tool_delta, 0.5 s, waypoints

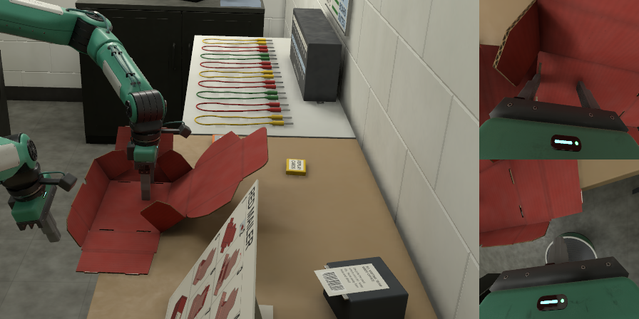R -345 719 1105, 23 95 22, -1 23 -97, 0. L -194 758 1390, 0 100 0, 2 0 -100, 75. Base. Camera 773, 2 44 90, 100 -4 0

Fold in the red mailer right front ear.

R536451520499500500500 L498494512501499500501 B500500500
